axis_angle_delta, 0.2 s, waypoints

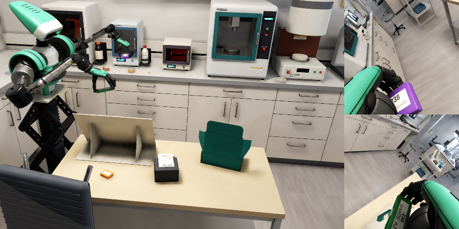R 467 -248 1195, 14 0 -99, 90 42 13, 85, tips 15 -5 125, 22 95 125, 4 96 125, -12 94 121, -28 90 109. L 417 396 1196, 1 0 -100, -100 -9 -1, 53, tips 15 -13 124, 21 -80 125, 4 -81 125, -12 -81 121, -28 -77 109. Base. Camera 1007 -1748 1818, -9 89 -45, 99 12 3

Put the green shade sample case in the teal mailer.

right position: 0.4 0.6 -0.1; rotation: -0.77 0.64 0.06 0.4; gripper: 7.0; thumb: 0.0 2.2 0.1; index: 0.0 -1.5 0.1; middle: 0.0 -0.4 0.0; ring: 0.1 -0.3 0.0; little: 0.0 0.2 -0.1
left position: 0.5 0.6 -0.4; rotation: -0.73 0.69 0.01 0.5; gripper: 3.8; thumb: 0.0 -2.1 -0.3; index: 0.0 1.1 -0.1; middle: 0.0 0.6 -0.1; ring: 0.0 0.4 -0.1; little: 0.0 0.0 0.0
base: 2.4 3.2 -3.6
